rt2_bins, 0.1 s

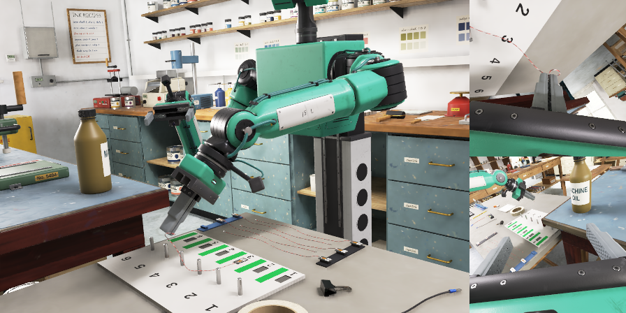R 573 -73 259, 66 74 -17, 74 -67 -4, 110. L 878 423 130, 64 -15 -75, 71 48 52, 2. Camera 1261 1104 393, -61 -77 -19, -78 63 -6

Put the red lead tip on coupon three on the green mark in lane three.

0 128 128 128 128 128 128 0 129 129 126 117 129 153 244
